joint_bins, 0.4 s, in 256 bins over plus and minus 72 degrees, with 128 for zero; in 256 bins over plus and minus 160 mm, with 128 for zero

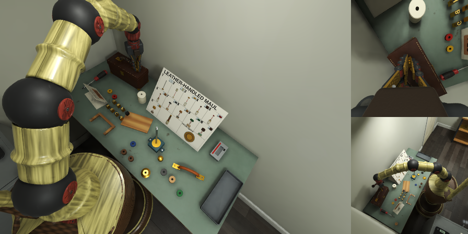R joints -3 42 24 59 0 55 144, 768 35 143, 0 0 -100, -62 78 1, 9. Torso joints 238. Base. Camera 54 -276 886, 50 0 -87, 20 -97 12

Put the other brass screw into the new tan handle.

128 127 128 128 128 128 128 0 128 128 128 128
